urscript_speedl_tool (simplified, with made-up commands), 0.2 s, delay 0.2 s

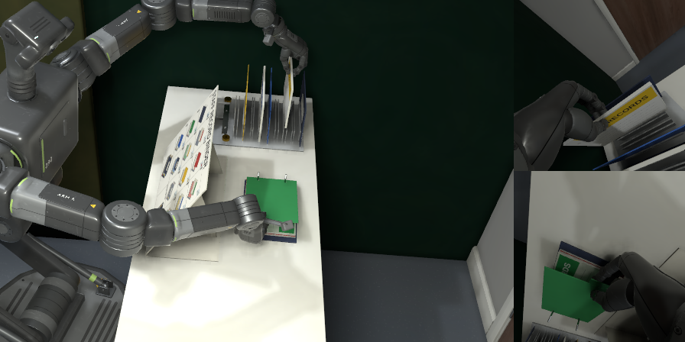R 128 1327 1243, 26 34 90, -11 94 -32, 0, tips 16 39 124, 27 50 125, 6 52 125, -10 43 56, -22 42 51. L 208 1174 1727, 0 100 7, -100 0 3, 1, tips 15 -39 124, 24 -54 125, 7 -54 125, -10 -42 56, -22 -41 51. Base. Camera 1383, 6 68 73, 100 -9 0

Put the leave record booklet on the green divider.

right: speedl(in_tool([0.000, -0.008, -0.006, 0.00, -0.01, 0.01]), a=5)
right: rq_move(253)
right: set_thumb([0.000, -0.037, 0.011])
right: set_index([0.011, 0.030, 0.009])
right: set_middle([0.001, 0.024, 0.007])
right: set_ring([0.000, 0.000, 0.000])
right: set_little([0.000, 0.000, 0.000])
left: speedl(in_tool([0.030, 0.009, -0.194, -0.02, 0.01, -0.02]), a=5)
left: rq_move(255)
left: set_thumb([0.000, 0.000, 0.000])
left: set_index([0.000, 0.000, 0.000])
left: set_middle([0.000, 0.000, 0.000])
left: set_ring([0.000, 0.000, 0.000])
left: set_little([0.000, 0.000, 0.000])
set_base([0.000, 0.000, 0.00])
